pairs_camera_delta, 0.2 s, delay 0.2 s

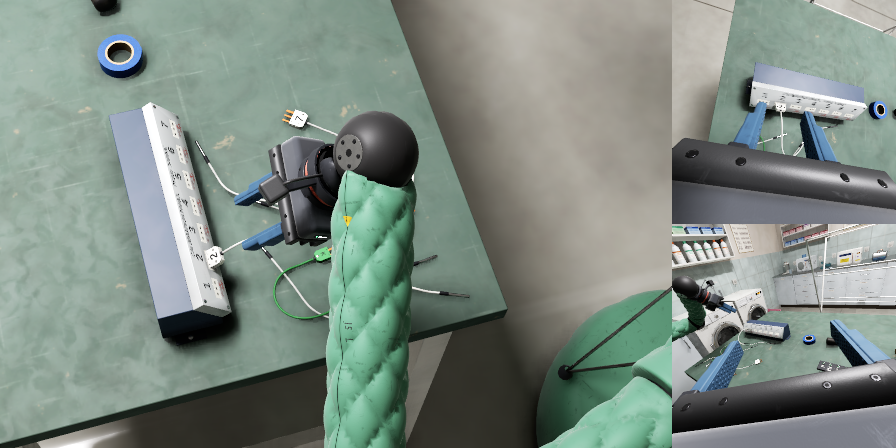R 28 -588 1463, -66 70 -28, -75 -62 23, 110. L -98 -4 1295, -67 33 66, -19 -94 28, 44. Camera 2218, 5 -43 -90

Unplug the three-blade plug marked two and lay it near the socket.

R: position x=+2 y=+0 z=-1 | L: position x=-22 y=+10 z=+70 rotation rx=-4.8 ry=+9.0 rz=-9.2
